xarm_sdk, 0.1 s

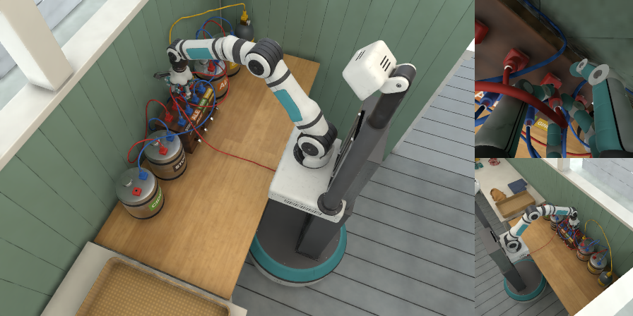R 711 -127 234, 14 -6 -99, -24 -97 2, 11, tips 0 -12 146, 45 -14 151, 8 12 147, -8 11 146, -46 -15 151. Base. Camera 62 758 1395, 20 -47 -86, -92 -38 0
arm.set_servo_cartesian([711.3, -126.7, 233.9, 178.7, -8.7, -13.5])
arm.set_gripper_position(60)
arm.move_thumb(0.0, -12.2, 145.5)
arm.move_index(45.4, -14.2, 151.1)
arm.move_middle(8.4, 11.7, 146.8)
arm.move_ring(-8.1, 11.4, 146.2)
arm.move_little(-45.8, -15.1, 151.3)
base.move(0.0, 0.0, 0.0)

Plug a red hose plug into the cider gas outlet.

arm.set_servo_cartesian([711.0, -126.6, 234.1, 178.7, -8.7, -13.6])
arm.set_gripper_position(141)
arm.move_thumb(0.0, 21.9, 115.7)
arm.move_index(45.7, -14.5, 151.2)
arm.move_middle(-12.1, -16.8, 119.5)
arm.move_ring(12.1, -16.8, 119.8)
arm.move_little(-45.4, -15.0, 151.3)
